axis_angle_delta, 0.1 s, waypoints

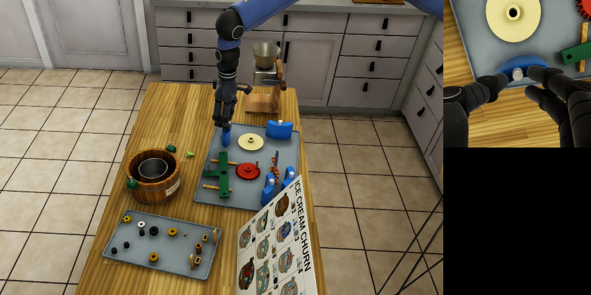R 773 -443 96, -1 0 -100, 18 98 0, 23, tips 0 -24 177, 15 22 178, -15 22 178. Base. Camera 581 627 947, 14 -73 -67, -98 -20 1

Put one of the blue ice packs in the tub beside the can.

position: 0.0 0.0 -0.2; rotation: 0.67 -0.74 0.08 0.1; gripper: 1.9; thumb: 0.0 0.4 0.0; index: 0.0 -0.4 0.0; middle: 0.0 -0.5 0.0
base: 0.0 0.0 0.0
